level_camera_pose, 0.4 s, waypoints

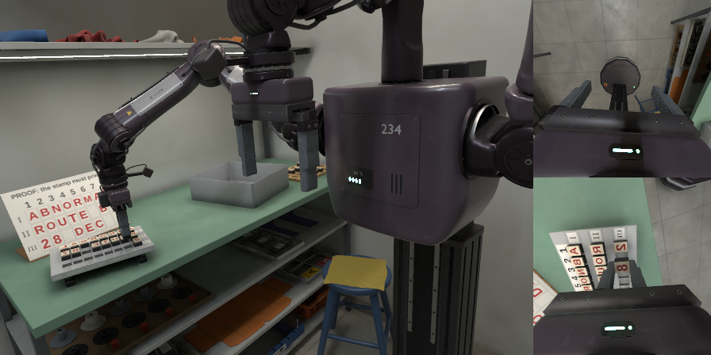R -416 366 887, 0 100 1, 53 0 -85, 26. L 2 126 459, 0 100 0, -64 0 77, 110. Base. Camera 469, -2 27 96, 100 8 0
R396592472500600501553500415026 L501532365500600500436500577110 B500500500

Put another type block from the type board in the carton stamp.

R396594471500600500553500415020 L501531365500600500436500577110
